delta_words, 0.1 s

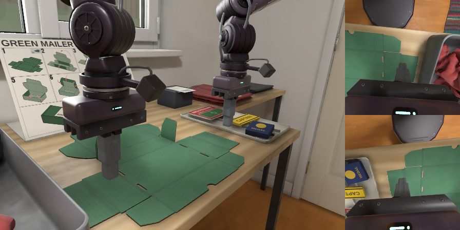R 154 197 594, 0 100 1, -69 0 -72, 0. L -91 198 333, 0 100 0, -68 0 -73, 0. Base. Camera 276, 1 30 95, 100 -4 0

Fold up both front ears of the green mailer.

R right 28 down 24 near 18 tipaway 0 L right 20 down 24 near 26 tipaway 0 B500500500
